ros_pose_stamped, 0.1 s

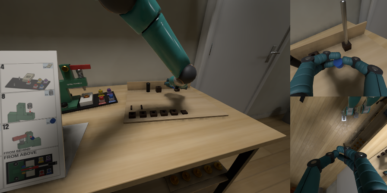R 331 -272 337, 0 1 -100, 0 100 1, 0, tips 0 -7 145, 12 3 146, -12 3 146. L 731 248 69, 76 42 -50, 35 -91 -22, 8, tips 0 16 130, 12 -3 129, -12 -15 131. Base. Head 37 26. Camera 180 56 268, 72 54 -44, 60 -80 0
right_pose: {position: {x: 0.3310, y: -0.2715, z: 0.3367}, orientation: {x: -0.001, y: 1.000, z: 0.003, w: 0.001}}
right_gripper: {position: 0.0000}
right_thumb: {thumb_x: 0.0000, thumb_y: -0.0072, thumb_z: 0.1449}
right_index: {index_x: 0.0115, index_y: 0.0030, index_z: 0.1462}
right_middle: {middle_x: -0.0115, middle_y: 0.0030, middle_z: 0.1462}
left_pose: {position: {x: 0.7310, y: 0.2477, z: 0.0687}, orientation: {x: -0.860, y: -0.106, z: -0.464, w: 0.185}}
left_gripper: {position: 0.0080}
left_thumb: {thumb_x: 0.0000, thumb_y: 0.0157, thumb_z: 0.1297}
left_index: {index_x: 0.0115, index_y: -0.0034, index_z: 0.1288}
left_middle: {middle_x: -0.0115, middle_y: -0.0155, middle_z: 0.1313}
base: {forward: 0.0000, left: 0.0000, turn_left: 0.000}
head: {pan: 0.645, tilt: 0.454}

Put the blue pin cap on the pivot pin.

right_pose: {position: {x: 0.3316, y: -0.2723, z: 0.3364}, orientation: {x: -0.001, y: 1.000, z: 0.003, w: 0.000}}
right_thumb: {thumb_x: 0.0000, thumb_y: -0.0062, thumb_z: 0.1445}
right_index: {index_x: 0.0115, index_y: 0.0016, index_z: 0.1457}
right_middle: {middle_x: -0.0115, middle_y: 0.0016, middle_z: 0.1457}
left_pose: {position: {x: 0.7314, y: 0.2470, z: 0.0686}, orientation: {x: -0.860, y: -0.105, z: -0.464, w: 0.185}}
left_gripper: {position: 0.0000}
left_thumb: {thumb_x: 0.0000, thumb_y: 0.0126, thumb_z: 0.1284}
left_index: {index_x: 0.0115, index_y: -0.0036, index_z: 0.1290}
left_middle: {middle_x: -0.0115, middle_y: -0.0079, middle_z: 0.1280}
base: {forward: -0.0145, left: 0.0234, turn_left: -0.033}
